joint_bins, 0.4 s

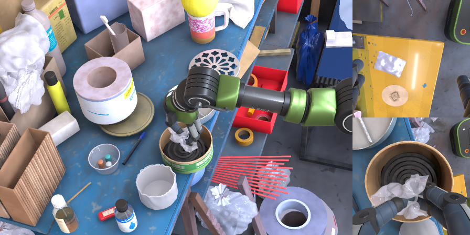R joints -12 78 26 163 68 27, 855 -88 1343, 0 0 -100, -97 24 0, 0, tips 0 -3 141, 12 5 145, -12 8 143. L joints 0 39 37 0 -116 0, 600 221 944, 0 0 -100, -100 0 0, 126, tips 0 75 145, 12 -74 147, -12 -74 147. Torso joints 816. Camera 440 752 2527, 30 -58 -76, -94 -34 -11

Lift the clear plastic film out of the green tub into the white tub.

126 135 137 129 138 125 0 128 128 128 128 128 128 128 128 128 128 128 128 128 128 128 255 128 128 128 128 128 128 128 128 128 128
